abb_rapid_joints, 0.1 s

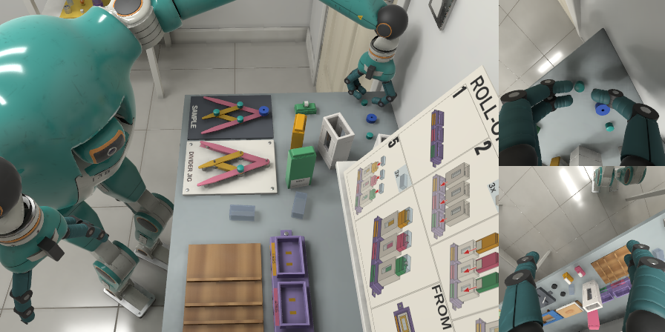R joints 23 127 32 121 133 -92 -40, 340 -278 210, 0 0 -100, 0 100 0, 126, tips 0 -75 146, 12 74 147, -12 74 147. L joints 114 81 -100 65 -70 79 -4, 584 480 19, 0 0 -100, 99 -16 0, 23, tips 0 21 130, 12 -19 130, -12 -20 131. Torso joints 387. Base. Camera 707 -352 823, -29 50 -81, 87 49 -1
T_ROB_R: MoveAbsJ [22.8,126.6,32.3,121.3,133.1,-91.5,-40.0], vmax, fine, tool0;
T_ROB_R: g_MoveTo 126.1;
T_ROB_R: Set_thumb [0.0,-74.9,145.6];
T_ROB_R: Set_index [11.5,73.6,146.7];
T_ROB_R: Set_middle [-11.5,73.6,146.7];
T_ROB_L: MoveAbsJ [114.5,81.0,-99.9,64.8,-70.1,78.6,-3.7], vmax, fine, tool0;
T_ROB_L: g_MoveTo 23.5;
T_ROB_L: Set_thumb [0.0,21.1,129.9];
T_ROB_L: Set_index [11.5,-19.4,130.4];
T_ROB_L: Set_middle [-11.5,-19.6,130.7];
Set_torso [387.4];
Set_base [0.0,0.0,0.0];

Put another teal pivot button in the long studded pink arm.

T_ROB_R: MoveAbsJ [22.9,126.6,32.4,121.3,133.1,-91.6,-39.9], vmax, fine, tool0;
T_ROB_L: MoveAbsJ [114.8,80.4,-102.5,64.5,-68.8,76.7,-4.2], vmax, fine, tool0;
T_ROB_L: g_MoveTo 23.9;
T_ROB_L: Set_thumb [0.0,21.7,130.0];
T_ROB_L: Set_middle [-11.5,-19.7,130.7];
